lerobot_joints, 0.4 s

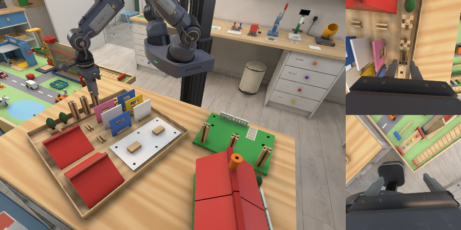R joints -9 6 -4 111 -21 67 14, 373 -243 1049, 0 0 -100, 0 -100 0, 110. L joints -13 52 -27 77 1 52 14, 570 235 876, 0 0 -100, 31 -95 0, 35. Torso joints 526. Base. Camera 620 1011 1345, -40 -65 -65, -87 49 4
{"right_j1.pos": -8.8, "right_j2.pos": 5.5, "right_j3.pos": -3.9, "right_j4.pos": 110.6, "right_j5.pos": -21.3, "right_j6.pos": 67.1, "right_j7.pos": 13.9, "right_grip.pos": 100, "left_j1.pos": -13.0, "left_j2.pos": 52.4, "left_j3.pos": -26.6, "left_j4.pos": 77.0, "left_j5.pos": 0.8, "left_j6.pos": 52.2, "left_j7.pos": 14.0, "left_grip.pos": 32, "t1.pos": 525.9, "forward.pos": 0.0, "left.pos": 0.0, "turn_left.pos": 0.0}

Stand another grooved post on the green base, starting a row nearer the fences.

{"right_j1.pos": -8.8, "right_j2.pos": 5.5, "right_j3.pos": -3.8, "right_j4.pos": 110.7, "right_j5.pos": -21.3, "right_j6.pos": 67.1, "right_j7.pos": 13.9, "right_grip.pos": 100, "left_j1.pos": -11.8, "left_j2.pos": 54.6, "left_j3.pos": -26.1, "left_j4.pos": 77.3, "left_j5.pos": 1.1, "left_j6.pos": 49.4, "left_j7.pos": 13.8, "left_grip.pos": 32, "t1.pos": 526.0, "forward.pos": -0.2, "left.pos": 0.1, "turn_left.pos": 0.0}
